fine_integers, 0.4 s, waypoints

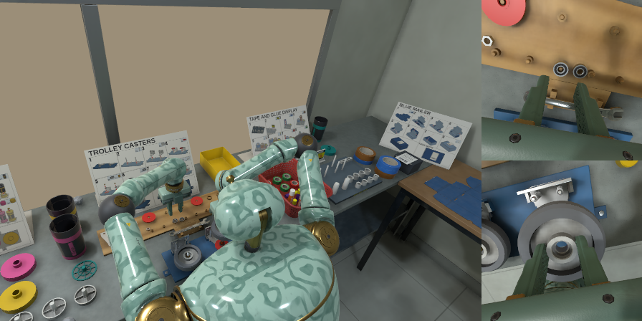R 397 -100 126, 1 -1 -100, -1 -100 1, 33. L 588 12 81, -1 1 -100, -1 -100 -1, 31. Base. Camera -184 315 926, 64 -50 -58, -55 -83 10
39741,-10007,12553,31340,-189,168,3326,58821,1204,8137,-31354,152,188,3064,0,0,0

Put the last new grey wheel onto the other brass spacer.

39308,-9291,11259,31408,-201,107,0,58823,1179,8129,-31357,154,181,3064,5,-15,-2
